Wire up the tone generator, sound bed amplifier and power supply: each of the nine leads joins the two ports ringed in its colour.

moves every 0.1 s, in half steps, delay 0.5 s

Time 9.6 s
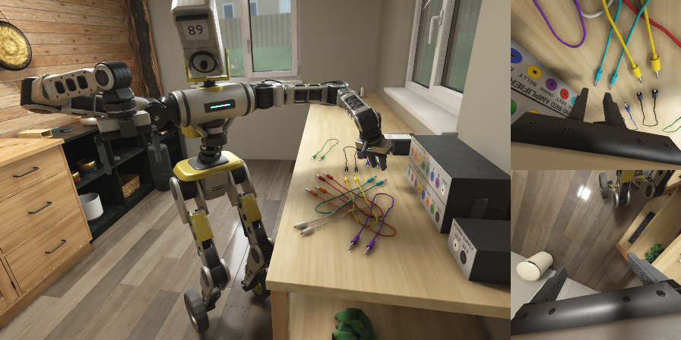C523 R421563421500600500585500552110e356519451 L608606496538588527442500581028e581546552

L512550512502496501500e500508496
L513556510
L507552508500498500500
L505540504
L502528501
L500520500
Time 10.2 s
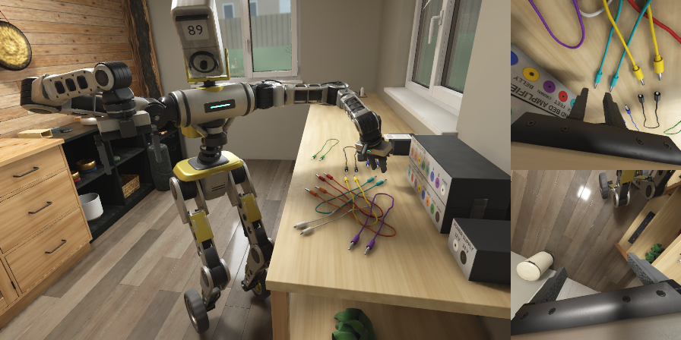C523 R421563421500600500585500552110e356519451 L609611497538588528441500581028e581547552

hold
L500504500
L500500500
hold
hold
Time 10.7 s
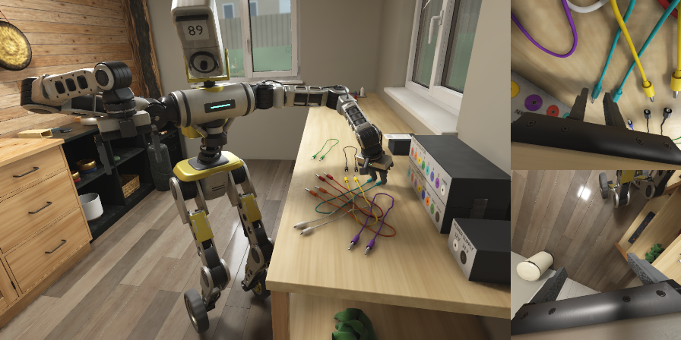C523 R421563421500600500585500552110e356519451 L610622499538588529440500580028e581551551

hold
L500500500500500500472
hold
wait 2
L500494500
L498484499
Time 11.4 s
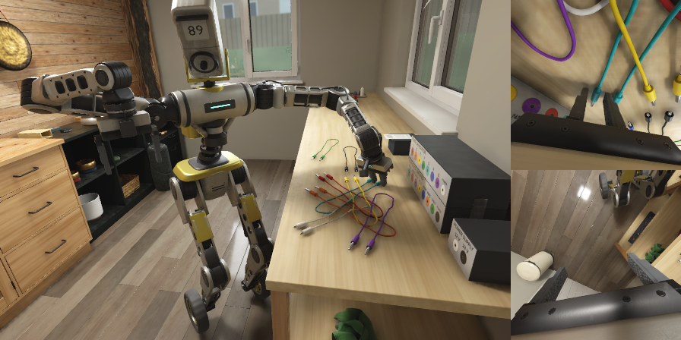C523 R421563421500600500585500552110e356519451 L610623499538588528440500580028e581551551

L496468498
L495450496
L498438499500508500500
L504436506500520500500
L515446516500536500500
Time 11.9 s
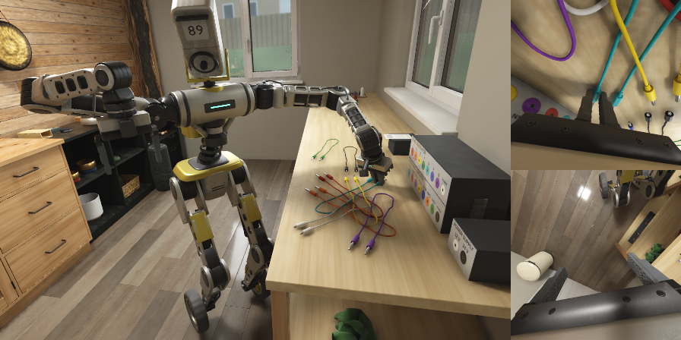C523 R421563421500600500585500552110e356519451 L610622499538588528440500580012e581550551

L524462524500554500500
L529480533499568502500
L532492535499574502500
L532502530500570500500
L531510523500556500500
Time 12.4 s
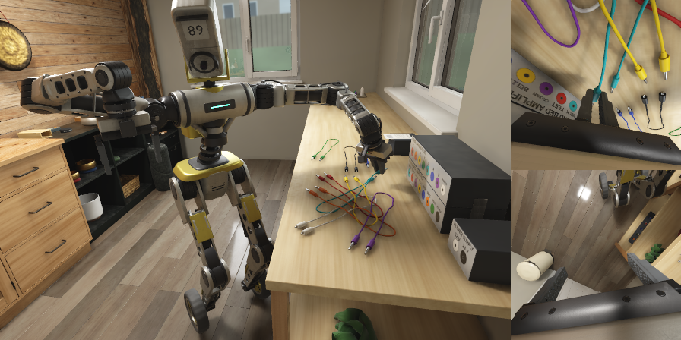C523 R421563421500600500585500552110e356519451 L610608499540588524449500586012e581546559

L526512516500538500500
L520512509500520500500
L512508503502508501500
hold
L501500498
